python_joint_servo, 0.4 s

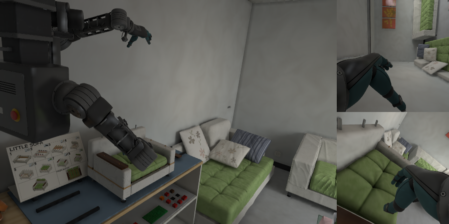R joints 32 34 -58 110 10 -85 71, 505 -124 275, -1 0 -100, 98 -21 -1, 60, tips 15 9 125, 21 84 126, 4 84 125, -13 84 122. L joints 133 -8 -84 68 57 -89 20, 530 -138 912, 67 51 -54, -71 65 -27, 96, tips 15 12 123, 21 -106 124, 4 -106 125, -13 -107 122. Torso joints 585. Base. Camera -517 -853 864, 87 42 -25, 45 -89 9
right.servo_j([0.561, 0.593, -1.017, 1.924, 0.182, -1.490, 1.238])
right.gripper.move(0.060)
right.move_thumb(0.015, 0.009, 0.125)
right.move_index(0.021, 0.084, 0.126)
right.move_middle(0.004, 0.084, 0.125)
right.move_ring(-0.013, 0.084, 0.122)
left.servo_j([2.326, -0.146, -1.462, 1.184, 1.001, -1.550, 0.342])
left.gripper.move(0.096)
left.move_thumb(0.015, 0.012, 0.123)
left.move_index(0.021, -0.106, 0.124)
left.move_middle(0.004, -0.106, 0.125)
left.move_ring(-0.013, -0.107, 0.122)
torso.move(0.585)
base.move(0.000, 0.000, 0.000)

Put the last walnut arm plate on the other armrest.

right.servo_j([0.571, 0.598, -1.002, 1.897, 0.197, -1.468, 1.220])
